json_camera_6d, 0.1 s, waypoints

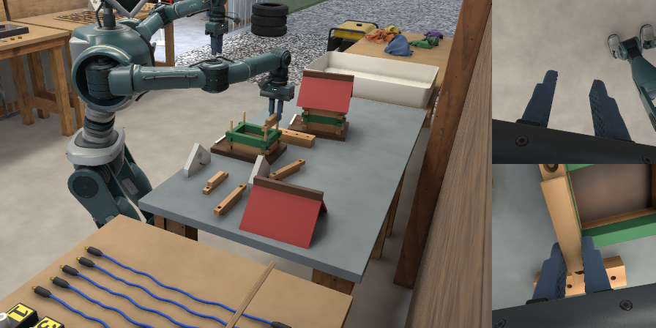R 104 -168 1596, -5 89 45, -89 -24 39, 17. L -121 -465 1850, -4 88 47, -45 40 -80, 35. Base. Camera 736, 4 -88 -47
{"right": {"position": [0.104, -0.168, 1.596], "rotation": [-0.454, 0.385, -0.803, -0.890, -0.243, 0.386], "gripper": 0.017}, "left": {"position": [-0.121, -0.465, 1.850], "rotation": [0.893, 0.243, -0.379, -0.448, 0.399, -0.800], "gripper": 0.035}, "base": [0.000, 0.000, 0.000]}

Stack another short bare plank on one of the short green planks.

{"right": {"position": [0.104, -0.160, 1.600], "rotation": [-0.454, 0.385, -0.804, -0.890, -0.243, 0.386], "gripper": 0.000}, "left": {"position": [-0.121, -0.465, 1.849], "rotation": [0.894, 0.242, -0.379, -0.448, 0.411, -0.794], "gripper": 0.035}, "base": [0.000, 0.000, 0.000]}
